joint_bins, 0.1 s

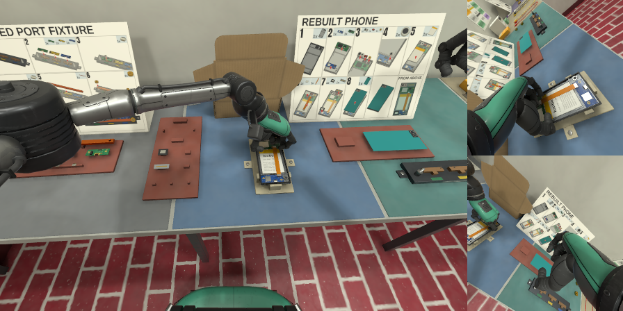R joints 134 95 -103 122 -92 76 -161, 434 -358 290, -1 0 -100, 98 17 -1, 24, tips 17 20 106, 16 73 108, 6 44 74, -10 40 66, -21 39 59. L joints 85 14 -95 76 94 -48 -25, 503 -101 36, -1 7 -100, -15 99 7, 25, tips 16 -19 107, 16 -75 108, 7 -44 74, -10 -40 66, -22 -39 60. Torso joints 232. Base. Head 0 45. Camera 140 0 495, 60 0 -80, 0 -100 0

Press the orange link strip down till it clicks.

128 128 128 128 128 128 128 63 128 128 128 128 128 128 128 128 128 128 128 128 128 128 128 129 128 128 129 128 127 130 66 128 128 128 128 128 128 128 128 128 128 128 128 128 128 128 128 128 128 128 128 128
